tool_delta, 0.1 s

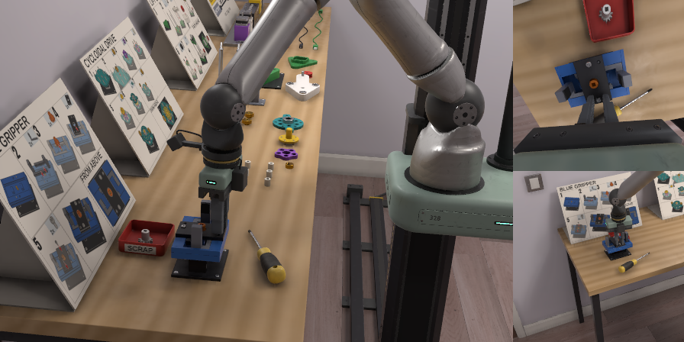R -38 677 1298, 0 100 1, 26 0 97, 16. Camera 765, 2 40 92, 100 -4 0

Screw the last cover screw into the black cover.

R500500500501500463484
